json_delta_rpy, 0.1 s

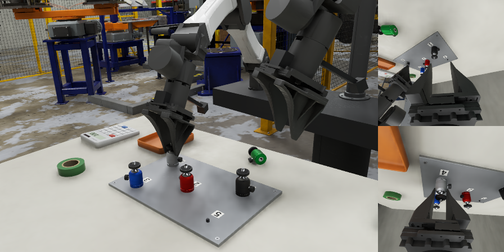R 586 -103 44, 50 15 -85, -26 97 2, 27. L 497 144 136, 47 -17 -87, 33 94 0, 44. Camera 973 473 354, -57 -75 -34, -78 62 -5

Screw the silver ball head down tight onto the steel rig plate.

{"right": {"position": {"x": 0.1, "y": 0.6, "z": 0.0}, "rotation": {"roll": 0.0, "pitch": 0.0, "yaw": -12.3}, "grip": 0.22}}
